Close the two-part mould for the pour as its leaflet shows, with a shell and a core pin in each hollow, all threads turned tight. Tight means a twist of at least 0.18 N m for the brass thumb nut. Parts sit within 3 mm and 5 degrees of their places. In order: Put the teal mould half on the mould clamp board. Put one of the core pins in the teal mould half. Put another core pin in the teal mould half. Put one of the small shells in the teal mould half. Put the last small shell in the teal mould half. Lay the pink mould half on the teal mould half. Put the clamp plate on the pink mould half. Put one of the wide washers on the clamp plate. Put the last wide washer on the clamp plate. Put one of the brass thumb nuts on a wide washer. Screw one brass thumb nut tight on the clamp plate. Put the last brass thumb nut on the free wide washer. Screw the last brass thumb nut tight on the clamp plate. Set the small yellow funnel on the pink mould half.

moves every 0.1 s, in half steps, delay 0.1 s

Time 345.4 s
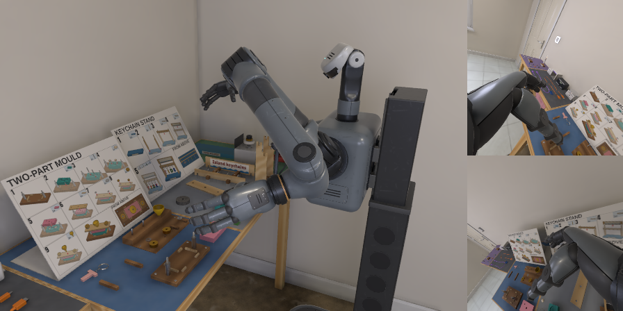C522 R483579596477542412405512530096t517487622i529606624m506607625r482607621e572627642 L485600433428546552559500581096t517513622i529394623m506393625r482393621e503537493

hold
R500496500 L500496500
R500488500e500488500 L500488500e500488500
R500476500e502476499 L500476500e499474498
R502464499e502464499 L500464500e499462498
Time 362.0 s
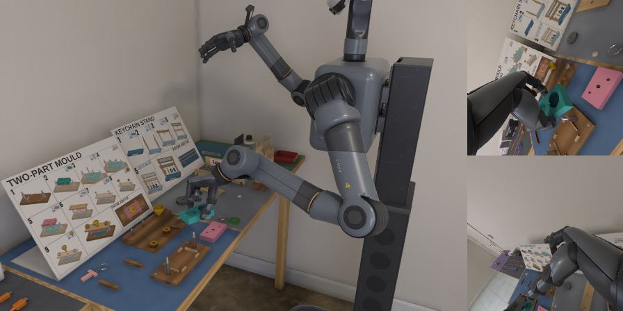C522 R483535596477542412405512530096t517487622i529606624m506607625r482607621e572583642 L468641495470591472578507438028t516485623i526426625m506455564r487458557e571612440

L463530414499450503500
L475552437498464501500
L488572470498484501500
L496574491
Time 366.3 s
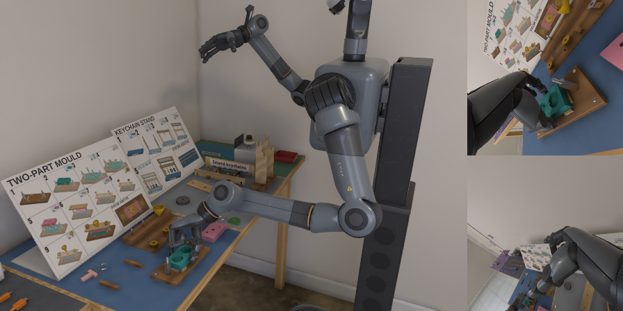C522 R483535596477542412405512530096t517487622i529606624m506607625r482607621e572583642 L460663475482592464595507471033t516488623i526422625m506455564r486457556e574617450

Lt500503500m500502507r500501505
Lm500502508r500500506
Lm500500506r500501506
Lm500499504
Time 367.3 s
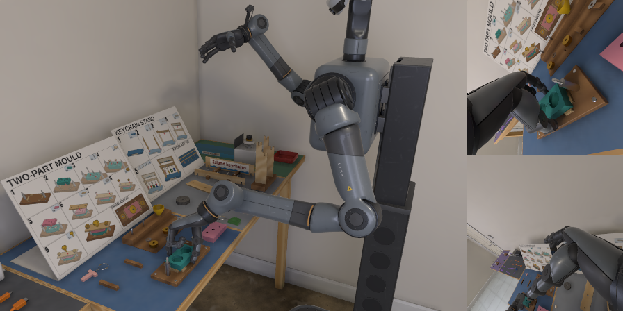C522 R483535596477542412405512530096t517487622i529606624m506607625r482607621e572583642 L460663475482592464595507471038t516491623i527417625m506456575r487459567e574617450

R494496485486500497500e499504498
R490494474477500496500e501506497
R487492467469502493500e498510494
R485488458459502490500e496514491
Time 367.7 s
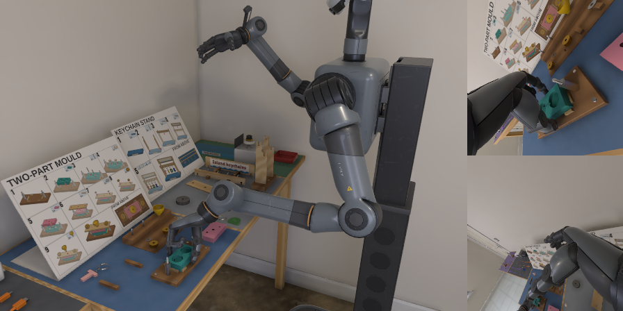C522 R481533591478528406406520528096t517487622i529606624m506607625r482607621e571584641 L460663475482592464595507471038t516491623i527417625m506456575r487459567e574617450

R483486453450500488500e497516488
R482484449441500483500e497518488
R481482447433500478500e497520486
R479482448424498472500e496522484
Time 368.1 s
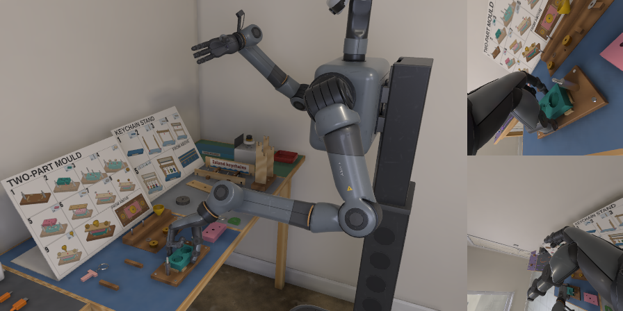C522 R477528580479487403410541514096t517487622i529606623m506607625r482607621e570588639 L460663475482592464595507471038t516491623i527417625m506456575r487459567e574617450

R477484453417496465500e497524482
R473490461409494457500e499526481
R472498468403492451500e498528479
R469508476398490444500e499530477
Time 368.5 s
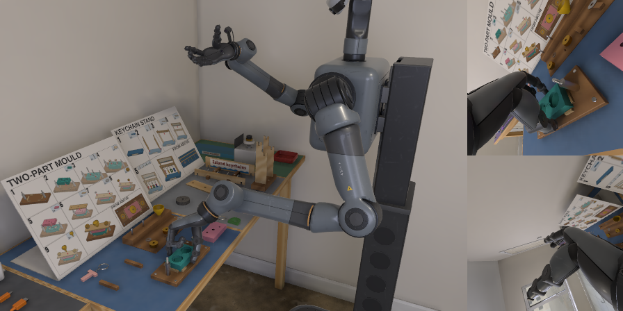C522 R470524572470435430428563473096t517487622i529606623m506607625r482607621e569593634 L460663475482592464595507471038t516491623i527417625m506456575r487459567e574617450

R463524483394490439500e499528477
R458542487391488434500e501528476
R456562488390488430500
R459582484388488427500
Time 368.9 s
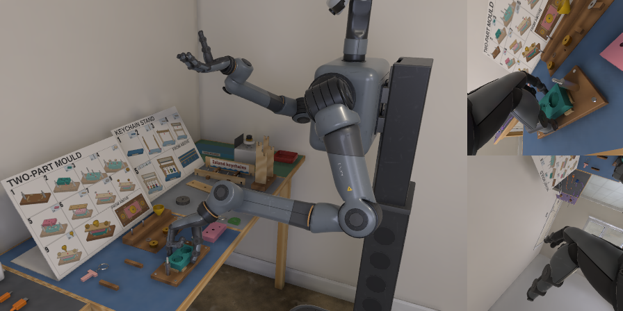C522 R460533570436424490461544419096t517487622i529606623m506607625r482607621e569599629 L460663475482592464595507471038t516491623i527417625m506456575r487459567e574617450

R465604482388490425500
R471622475390494426500e504528473
R483634468393498427500e504524473
R495642461395502428500e505522474
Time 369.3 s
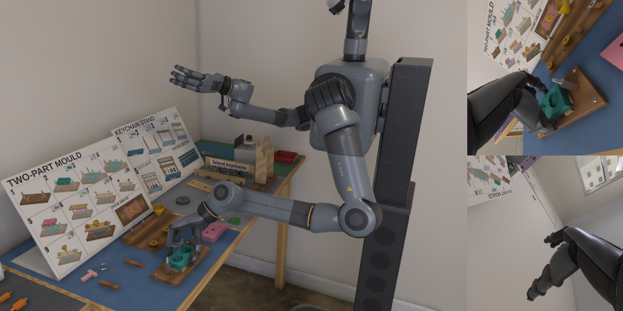C522 R452561567407481530473481406096t517487622i529606623m506607625r482607621e570606622 L460663475482592464595507471038t516491623i527417625m506456575r487459567e574617450

R509646453402506429500e505520476
R525646449409512431500e505518476
R539640447418518436500e505518476
R550632447428522439500e506516478
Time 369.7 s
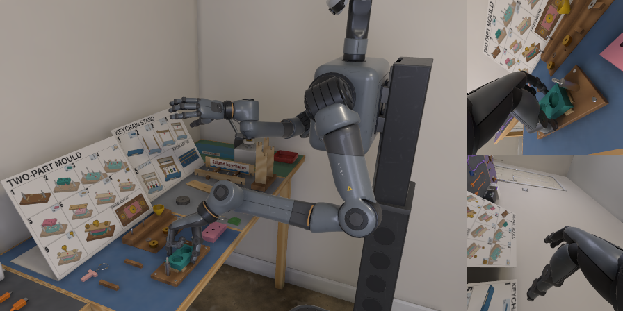C522 R458596555418550528445443439096t517487622i529606623m506607625r482607621e572610616 L460663475482592464595507471038t516491623i527417625m506456575r487459567e574617450

R555620450436524444500e504514479
R559606453447526448500e503512480
R560594456456526455500e503512481
R560578463465524460500e504510483
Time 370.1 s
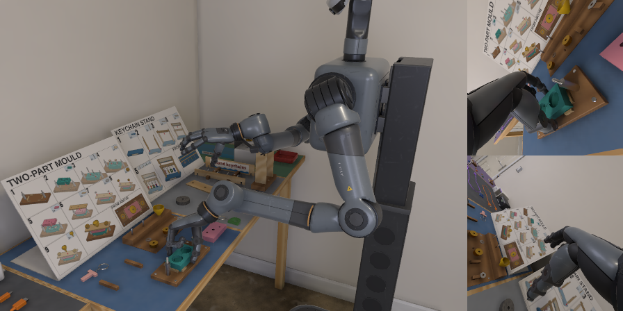C522 R472622544448585512416452477096t517487622i529606623m506607625r482607621e573614612 L460663475482592464595507471038t516491623i527417625m506456575r487459567e574617450

R554564469471522466500e503508486
R547552477480520471500e502506488
R538540482485516478500e501504491
R527526487490510485500e501504493
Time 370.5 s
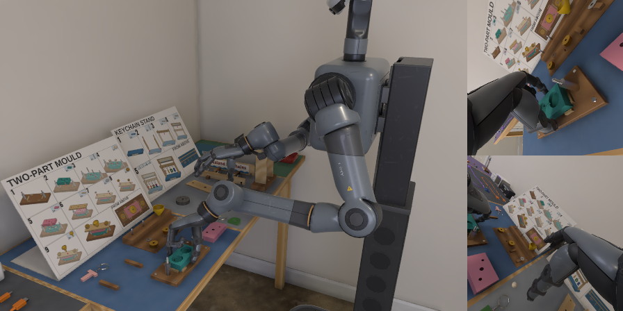C522 R483635538469595502405469498096t517487622i529606623m506607625r482607621e574615609 L460663475482592464595507471038t516491623i527417625m506456575r487459567e574617450

R517512493494506491500e500502496
R507504497
hold
hold
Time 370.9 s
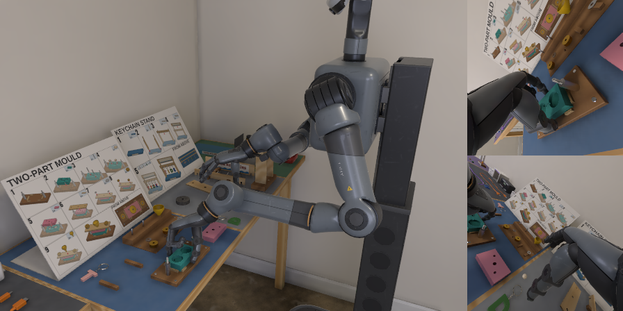C522 R486637537472596500404472501096t517487622i529606623m506607625r482607621e574615609 L460663475482592464595507471038t516491623i527417625m506456575r487459567e574617450

hold
L500478500
L500458500
L502452499
L502454499
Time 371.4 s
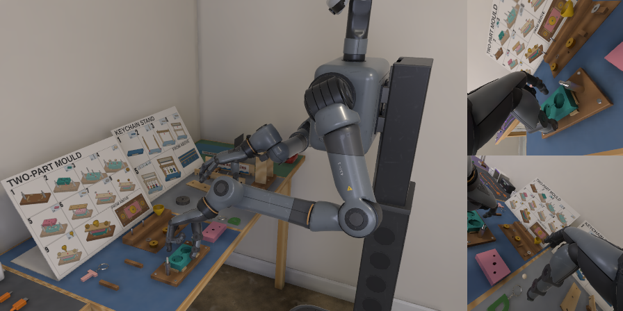C522 R486637537472596500404472501096t517487622i529606623m506607625r482607621e574615609 L460657475482592464595507471038t516491623i527417625m506456575r487459567e573617449

L500472500
hold
hold
hold
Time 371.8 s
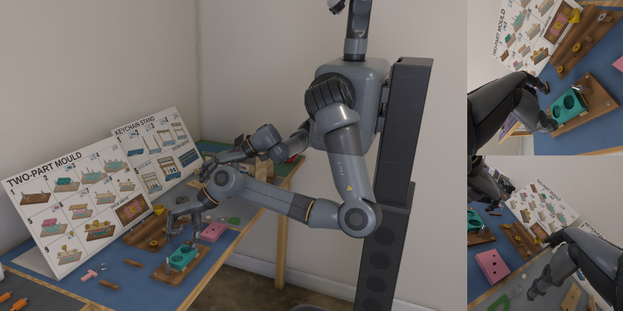C522 R486636537472596500404472501096t517487622i529606623m506607625r482607621e574615609 L460652475482592464595507471038t516491623i527417625m506456575r487459567e573616448

L500498500i500498500
Lt500505501i500493501
Lt500513501i501485501
Lt501518499i502483499
Lt501516498i502486498
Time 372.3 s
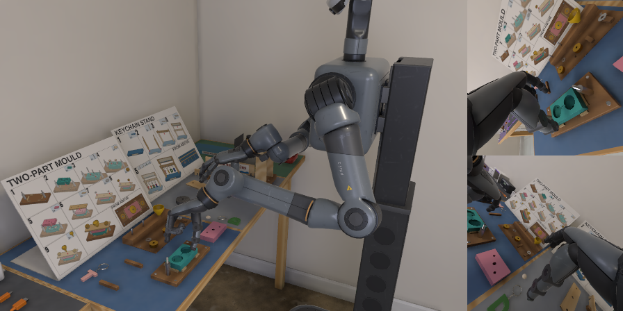C522 R486636537472596500404472501096t517487622i529606623m506607625r482607621e574615609 L460652475482592464595507471053t516500625i528405626m506456575r487459567e573616448

hold
hold
hold
hold
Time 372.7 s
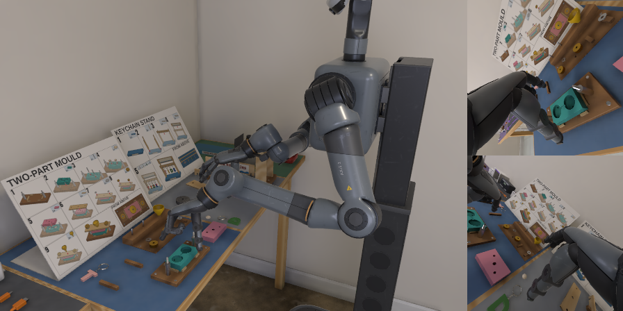C522 R486636537472596500404472501096t517487622i529606623m506607625r482607621e574615609 L460652475482592464595507471071t517512622i529395624m506456575r487459567e573616448

L488502507504502499500t500495501i499510501
L474502515507504497500t500490501i499515501
L469502519507504497500t500488501i499514499
L469502519507502497500t499488499i499512492
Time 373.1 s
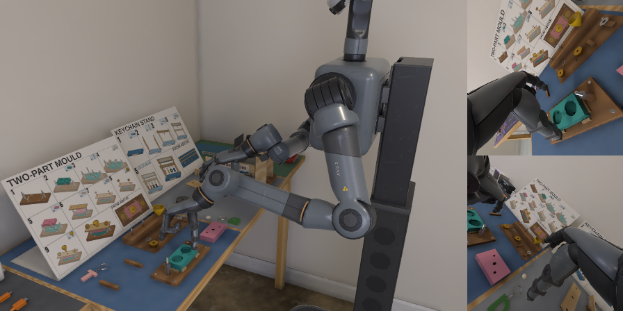C522 R486636537472596500404472501096t517487622i529606623m506607625r482607621e574615609 L456653477483593468595506469054t517503623i528409625m506456575r487459567e567618449

L469500519507502497500t500488493i499512485
L471500518507504497500t500486485i499511486
L471502518507504497500t500489486i499510492
L470502516507502497500t500490491i499510498
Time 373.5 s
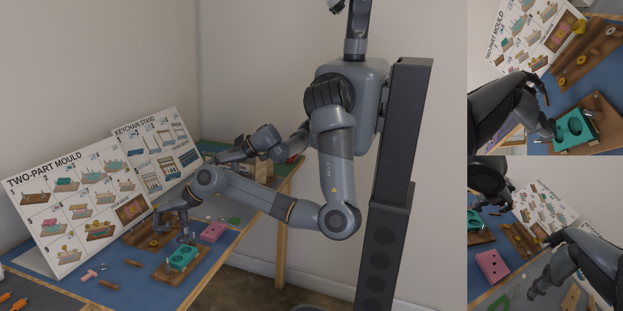C522 R486636537472596500404472501096t517487622i529606623m506607625r482607621e574615609 L449653482485595474594506467030t517486611i527424609m506456575r487459567e559620450

L468502517507502497500t500490497i499511500
L471502518507504497500t500490499i499512500
L471500518509504496500t500490499i499506499
L471500518509502496500t500493500i500505500
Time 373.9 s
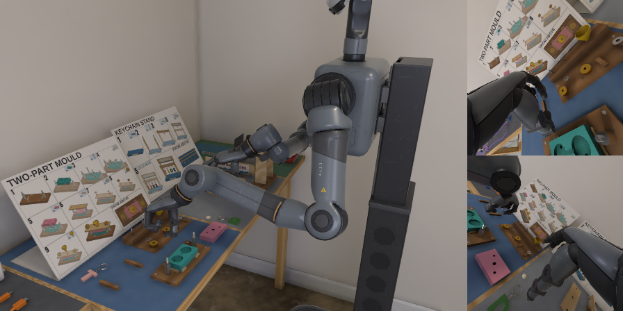C522 R486636537472596500404472501096t517487622i529606623m506607625r482607621e574615609 L442653486487597480594505465012t517475608i525437609m506456575r487459567e552620451

L471502518507502497500t500494500i500502500
L469502519507504497500t500503499i500503499
L468502517507504497500t501496497i499509495m500500498r500500498
L470502516507504497500t500499500i500499500m500500501r500501500
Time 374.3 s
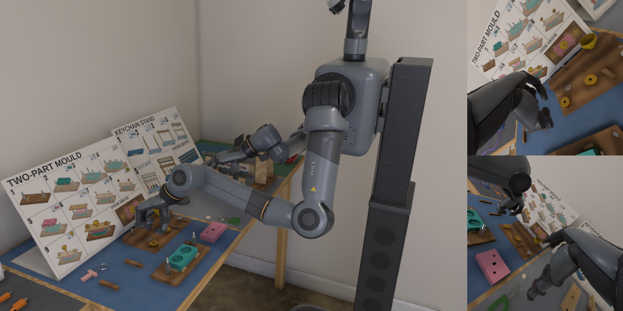C522 R486636537472596500404472501096t517487622i529606623m506607625r482607621e574615609 L436654490490598486593504463006t517472607i525442608m506456574r487459566e544621453

L471502518508504499500i500498502m500500501
L471500518508502499500i500496502m500500501r500500501
L471500518507502497500t501495498i500505498m500500498r500500499
L471502518507504497500t500499500i500499500m500500499r500499500
